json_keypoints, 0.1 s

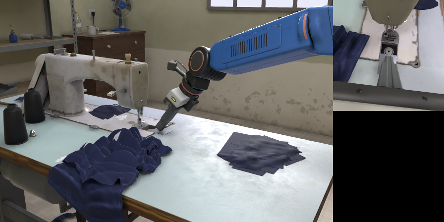R 35 -915 779, -1 -61 -80, -100 1 1, 0. Camera 888 -319 1165, -79 -53 -31, -56 83 0
{"arm": {"points": [36.4, -842.6, 874.1, 45.1, -915.3, 778.6, 25.1, -915.2, 778.7]}}

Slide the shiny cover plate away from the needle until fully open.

{"arm": {"points": [36.6, -828.7, 870.1, 45.4, -900.4, 773.8, 25.4, -900.2, 773.9]}}
